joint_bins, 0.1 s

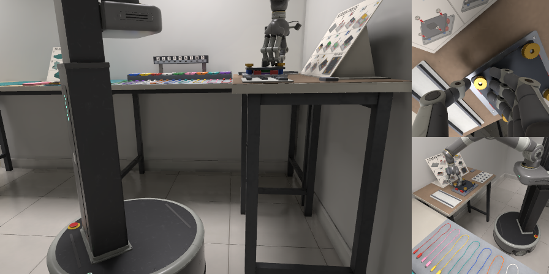R joints -17 58 -40 79 22 68 117, 708 -83 916, 0 0 -100, -97 -23 0, 39, tips 0 -33 176, 30 27 178, 0 30 178, -30 27 178. Torso joints 815. Base. Camera -258 -996 909, 52 82 -26, 84 -54 -2

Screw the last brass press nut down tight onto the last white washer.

134 124 138 129 119 124 92 65 128 128 128 128 128 128 128 128 128 128 128 128 128 128 128 128
